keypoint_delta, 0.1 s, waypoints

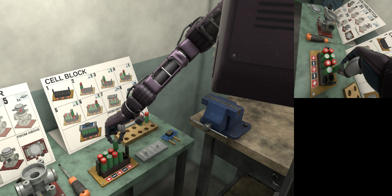R -99 514 656, 0 100 0, -100 0 6, 5, tips 12 27 105, 13 53 106, 6 37 56, -9 34 50, -18 34 45. Camera 1415, 1 47 89, 100 -2 0

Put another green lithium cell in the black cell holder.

R502504496492501500503501499t500508498i501491498m500500500r501499500l500500500
